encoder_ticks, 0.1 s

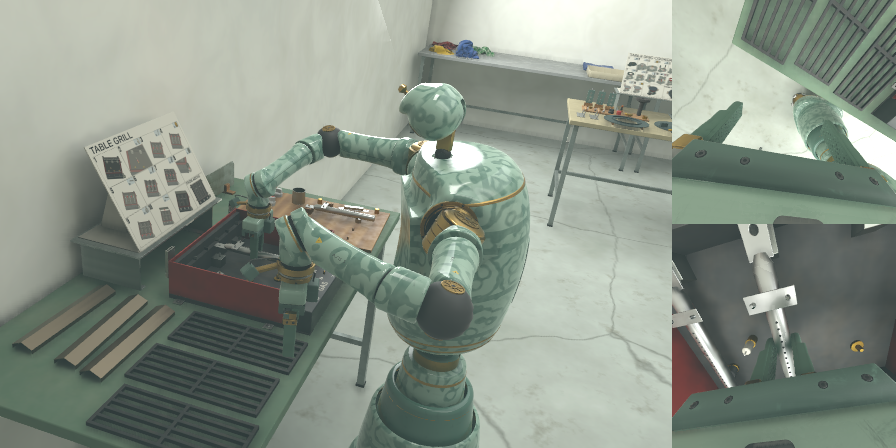R joints 96 36 -104 91 114 -89 99, 522 -187 85, 1 0 -100, -28 -96 0, 21. L joints 120 83 -102 119 138 -120 78, 383 399 236, -1 0 -100, 0 -100 0, 110. Torso joints 307. Base. Camera 346 1386 925, -2 -91 -42, -100 -2 10
3143,2456,867,3089,3342,1034,3172,21,3414,2987,889,3407,3622,680,2938,110,307,0,0,2048

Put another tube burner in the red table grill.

3122,2452,865,3081,3319,1052,3165,0,3414,2987,889,3408,3622,679,2938,110,307,0,0,2048
